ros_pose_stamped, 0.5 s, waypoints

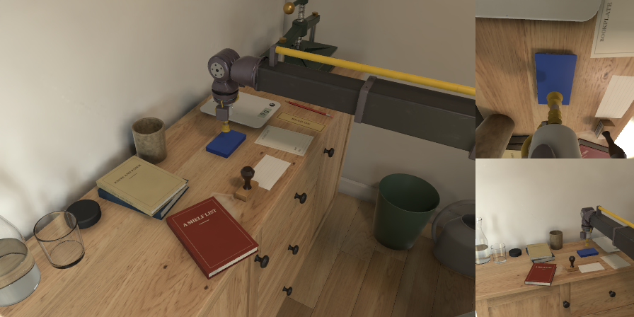R 695 -640 854, 0 0 -100, -87 49 0, 40. Camera 917 245 1465, -22 -76 -61, -96 27 0
pose: {position: {x: 0.6955, y: -0.6402, z: 0.8545}, orientation: {x: -0.504, y: 0.863, z: -0.001, w: 0.001}}
gripper: {position: 0.0400}

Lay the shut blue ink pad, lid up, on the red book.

pose: {position: {x: 0.6952, y: -0.6423, z: 0.8156}, orientation: {x: -0.504, y: 0.863, z: -0.001, w: 0.001}}
gripper: {position: 0.0000}
